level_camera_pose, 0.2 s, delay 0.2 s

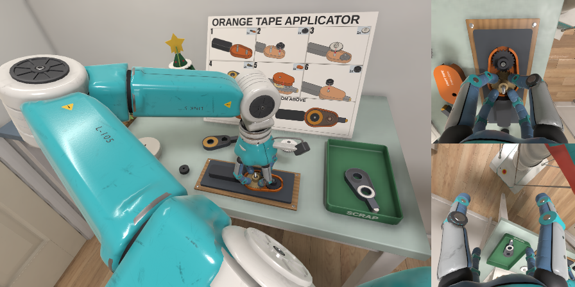R 324 313 101, 0 100 0, -82 0 58, 126, tips 0 -73 123, 72 0 123, 0 72 123, -72 0 123. L 39 435 344, 0 100 0, 44 0 -90, 27, tips 0 20 123, 20 0 123, 0 -20 123, -20 0 123. Camera 465, -8 68 73, 99 12 0
R581578275500600500418500558126t500500500i500500500m500500500r500500500 L510609336500600500544500410027t500500500i500500500m500500500r500500500

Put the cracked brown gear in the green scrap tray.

L510609336500600500544500410013t500492500i493500500m500508500r506500500
